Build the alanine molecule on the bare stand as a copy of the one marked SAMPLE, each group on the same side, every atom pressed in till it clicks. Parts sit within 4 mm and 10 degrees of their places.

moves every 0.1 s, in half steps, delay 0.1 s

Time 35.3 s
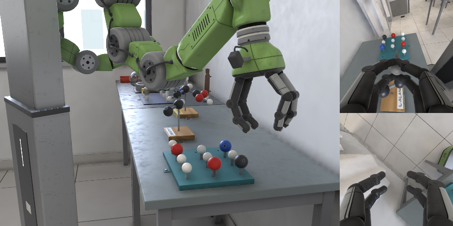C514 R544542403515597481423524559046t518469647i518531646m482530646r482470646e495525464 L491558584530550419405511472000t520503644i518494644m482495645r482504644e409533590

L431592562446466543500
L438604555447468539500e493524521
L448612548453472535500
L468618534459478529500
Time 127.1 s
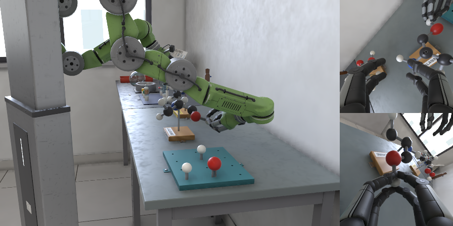C514 R539588568443535574536430562000t520497645i518506646m482503645r482494646e505534512 L503553611556582515459543419047t518531646i518469646m482469646r482531646e400533582

hold
hold
R496500499
R500502500
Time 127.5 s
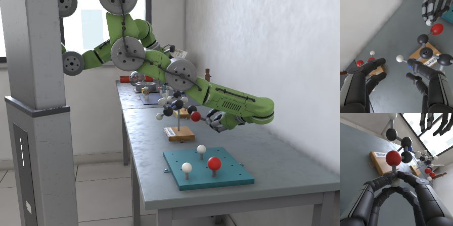C514 R539588568442535574537430561000t520497645i518506646m482503645r482494646e506534512 L503553611555582515459543419047t518531646i518469646m482469646r482531646e400533582

R503500499
Rt498526483i500459469m500464473r500539471
Rt498522486i500464475m500469478r500534477
Rt498525484i500460470m500465474r500537473
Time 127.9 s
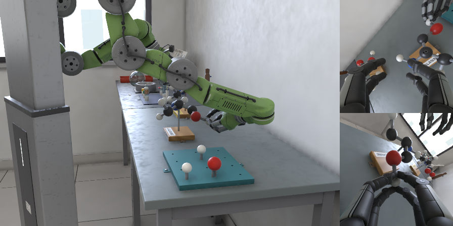C514 R540588568442535574537430562000t520497645i518506647m482503645r482494646e507533512 L503553611556582515459543419047t518531646i518469646m482469646r482531646e400533582

Rt499528481i500457465m500462469r500541468
Rt499530477i500454460m500459464r500544463
Rt499530478i500454461m500460465r500543464
R498500499t499519487i500466475m500471478r500532477
R498498499t499497498i500494494m500498496r500506495
Rt499480502i500516500m500519502r500484501
Rt499480502i500519500m500521502r500482501
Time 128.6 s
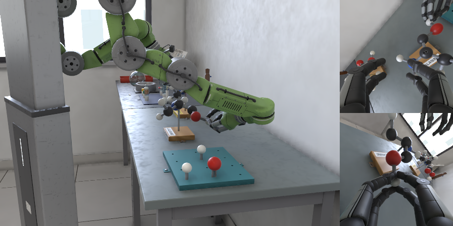C514 R540588568442535574537430562000t519491644i518507644m482507644r482492644e507533512 L503553611556582515459543419047t518531646i518469646m482469646r482531646e401533582

Rt499483503i500518502
R499498497i500509501m500509501
R506492487t500498500
R516486476498500499500
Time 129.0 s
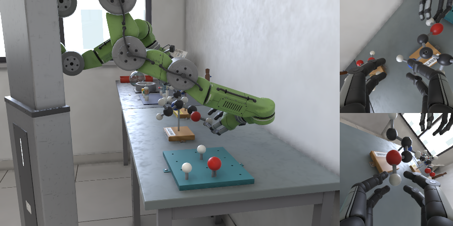C514 R540588567442535574537430562033t519475647i518524646m482524646r482476646e507533512 L503553611556582515459543419047t518531646i518469646m482469646r482531646e400533582

R525474470491498489500
R529466470483494475500 L497498501
R531456477471492459500 L493498515
R531446483464488448500 L490496530502498501500
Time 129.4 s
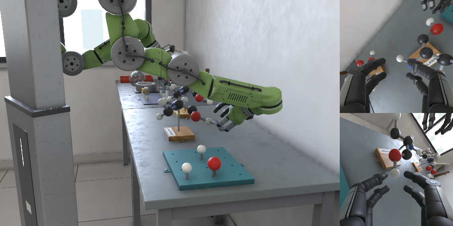C514 R547582560448553567523433571033t519475646i518524646m482524646r482476646e505529511 L503553612555582515459543420047t518531646i518469646m482469646r482531646e401533582

R528440490459488440500 L486494548501494503500
R527442496457486437500 L486492563503492503500
R524444497456486437500 L484490581505488504500
R524444497456486437500 L481490597508486507500
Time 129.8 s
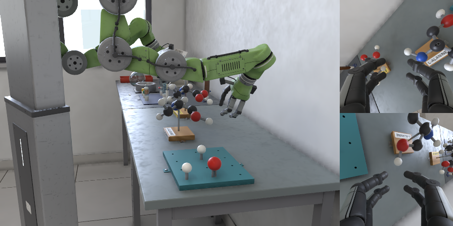C514 R554571558475588540489456589033t519475646i518524646m482525646r482476646e495527515 L500552625553583520462544418047t518531646i518469646m482469646r482531646e404532584

R523446499461488441500 L477490600510484509500
R522450499464490448500 L478490592510486509500
R520454498471492459500 L483490577508488507500
R518462497478494470500 L487490559505492504500
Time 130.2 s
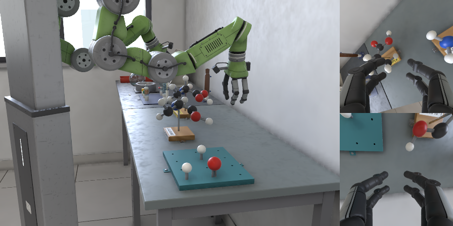C514 R560561557510598515472488595033t519475646i518524646m482525646r482476646e489530519 L496550645545584529468546417047t518531646i518469646m482469646r482531646e409530589

R516468497485496480500 L490494543504496501500
R513472498493496489500 L492494531
R507482498497498497500 L495498515
L496498505
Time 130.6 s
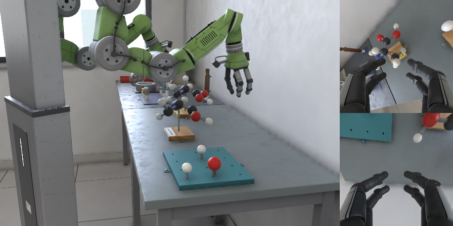C514 R564555556519598509468498595033t519475646i518524646m482525646r482476646e490529521 L495549652544584531469547417047t518531646i518469646m482469646r482531646e411529592

hold
hold
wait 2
L499498496
L501498496
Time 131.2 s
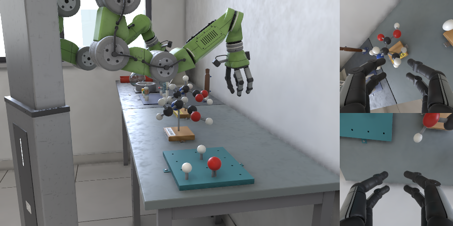C514 R564555556519598509469498595033t519475646i518524646m482525646r482476646e490529521 L495549652544584531469547417047t518531646i518469646m482469646r482531646e411529592

hold
L499500497
hold
hold
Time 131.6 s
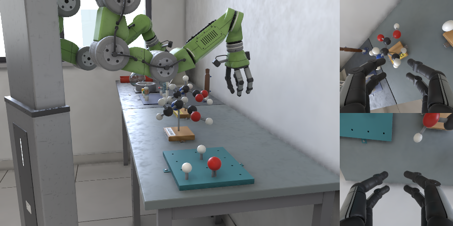C514 R564555556519598509469498595033t519475646i518524646m482525646r482476646e490529521 L495549652544584531469547417047t518531646i518469646m482469646r482531646e411529592

L498498499 B500501498
B500503490
B501506479
B501510467
